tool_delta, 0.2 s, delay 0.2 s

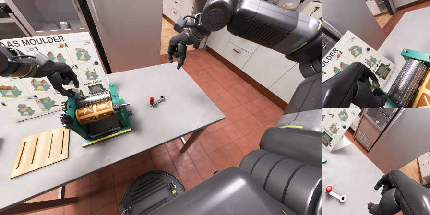R 75 253 429, 0 100 -1, -55 1 84, 21, tips 15 22 124, 15 72 125, 6 44 74, -10 40 66, -21 39 59. L -318 305 298, 0 100 -1, -4 -1 -100, 22, tips 19 -20 125, 15 -70 126, 7 -43 74, -10 -40 66, -21 -39 59. Base. Camera 1264, 5 80 60, 100 -6 0

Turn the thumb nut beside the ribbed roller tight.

R503501499500500500499t500500501i500500500m500500500r500500500l500500500 L492526501501500485496t496496500i500499500m500500500r500500500l500500500 B500500500
